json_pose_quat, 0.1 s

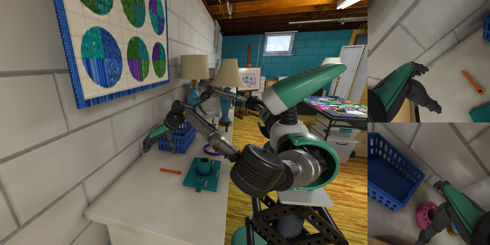R 580 -408 171, 2 -5 -100, 100 0 2, 96, tips 15 -37 106, 21 130 107, 4 130 108, -12 131 104, -30 124 85. L 589 215 194, 0 0 -100, -100 -1 0, 96, tips 15 11 123, 21 -105 124, 4 -105 125, -13 -106 122, -28 -103 103. Base. Camera 303 800 548, 28 -90 -34, -96 -29 -1
{"right": {"position": [0.580, -0.408, 0.171], "rotation": [0.024, 0.706, 0.708, -0.012], "gripper": 0.096, "thumb": [0.015, -0.037, 0.106], "index": [0.021, 0.130, 0.107], "middle": [0.004, 0.130, 0.108], "ring": [-0.012, 0.131, 0.104], "little": [-0.030, 0.124, 0.085]}, "left": {"position": [0.589, 0.215, 0.194], "rotation": [0.002, -0.712, 0.702, 0.000], "gripper": 0.096, "thumb": [0.015, 0.011, 0.123], "index": [0.021, -0.105, 0.124], "middle": [0.004, -0.105, 0.125], "ring": [-0.013, -0.106, 0.122], "little": [-0.028, -0.103, 0.103]}, "base": [0.000, 0.000, 0.000]}

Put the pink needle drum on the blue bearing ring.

{"right": {"position": [0.606, -0.470, 0.159], "rotation": [0.011, 0.706, 0.708, -0.005], "ring": [-0.012, 0.131, 0.105], "little": [-0.030, 0.125, 0.083]}, "left": {"thumb": [0.015, 0.010, 0.123], "middle": [0.004, -0.106, 0.125], "little": [-0.028, -0.104, 0.103]}}
